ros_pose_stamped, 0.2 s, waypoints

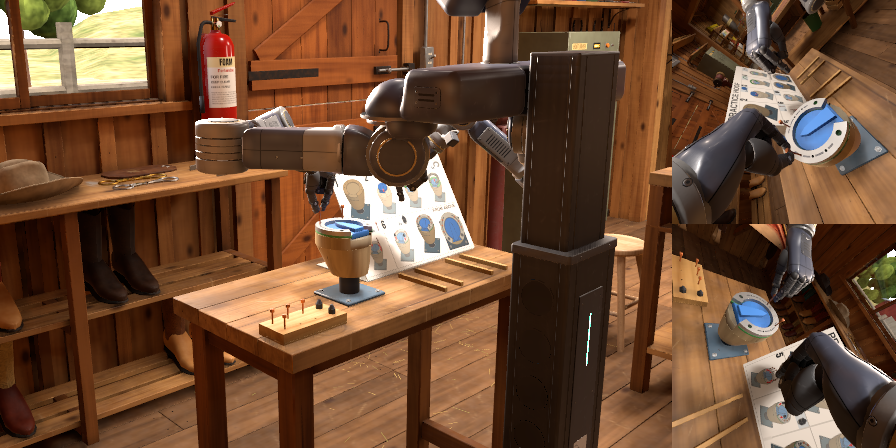R 404 -165 1012, 14 0 -99, 71 70 10, 0, tips 21 44 80, 18 48 125, 7 44 74, -10 40 66, -22 39 60. L 484 31 1007, 13 -9 -99, 2 100 -9, 0, tips 16 -38 124, 16 -56 126, 7 -45 64, -10 -42 58, -22 -41 52. Base. Camera -748 1137 1394, 71 -66 -25, -69 -73 -1
right_pose: {position: {x: 0.4044, y: -0.1646, z: 1.0122}, orientation: {x: 0.389, y: 0.919, z: 0.026, w: 0.064}}
right_gripper: {position: 0.0000}
right_thumb: {thumb_x: 0.0212, thumb_y: 0.0443, thumb_z: 0.0802}
right_index: {index_x: 0.0176, index_y: 0.0483, index_z: 0.1247}
right_middle: {middle_x: 0.0066, middle_y: 0.0440, middle_z: 0.0740}
right_ring: {ring_x: -0.0103, ring_y: 0.0400, ring_z: 0.0664}
right_little: {little_x: -0.0224, little_y: 0.0388, little_z: 0.0595}
left_pose: {position: {x: 0.4842, y: 0.0305, z: 1.0067}, orientation: {x: 0.007, y: 0.997, z: -0.046, w: 0.067}}
left_gripper: {position: 0.0000}
left_thumb: {thumb_x: 0.0155, thumb_y: -0.0377, thumb_z: 0.1244}
left_index: {index_x: 0.0160, index_y: -0.0558, index_z: 0.1258}
left_middle: {middle_x: 0.0068, middle_y: -0.0448, middle_z: 0.0642}
left_ring: {ring_x: -0.0098, ring_y: -0.0419, ring_z: 0.0577}
left_little: {little_x: -0.0218, little_y: -0.0414, little_z: 0.0524}
base: {forward: 0.0000, left: 0.0000, turn_left: 0.000}

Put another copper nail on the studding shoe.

right_pose: {position: {x: 0.4043, y: -0.1645, z: 1.0124}, orientation: {x: 0.389, y: 0.919, z: 0.026, w: 0.064}}
right_thumb: {thumb_x: 0.0211, thumb_y: 0.0442, thumb_z: 0.0802}
right_index: {index_x: 0.0176, index_y: 0.0481, index_z: 0.1250}
right_middle: {middle_x: 0.0066, middle_y: 0.0440, middle_z: 0.0739}
right_ring: {ring_x: -0.0104, ring_y: 0.0400, ring_z: 0.0663}
right_little: {little_x: -0.0222, little_y: 0.0388, little_z: 0.0593}
left_pose: {position: {x: 0.4853, y: 0.0303, z: 1.0001}, orientation: {x: 0.007, y: 0.997, z: -0.046, w: 0.068}}
left_gripper: {position: 0.0002}
left_thumb: {thumb_x: 0.0166, thumb_y: -0.0448, thumb_z: 0.1223}
left_index: {index_x: 0.0171, index_y: -0.0483, index_z: 0.1235}
left_middle: {middle_x: 0.0068, middle_y: -0.0448, middle_z: 0.0640}
left_ring: {ring_x: -0.0099, ring_y: -0.0420, ring_z: 0.0575}
left_little: {little_x: -0.0211, little_y: -0.0406, little_z: 0.0523}
base: {forward: -0.0002, left: 0.0000, turn_left: 0.000}
